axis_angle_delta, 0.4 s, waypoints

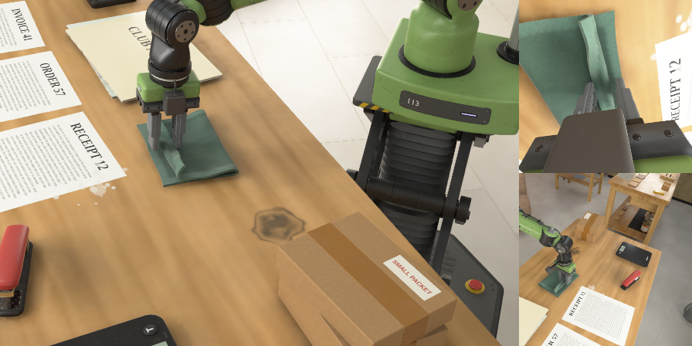R 451 -389 30, 4 -6 -100, 63 -77 7, 30. Camera 1539 112 898, -75 -23 -62, -32 95 4

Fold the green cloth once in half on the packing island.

position: 0.0 0.0 0.0; rotation: 0.81 0.54 0.25 0.4; gripper: 3.0
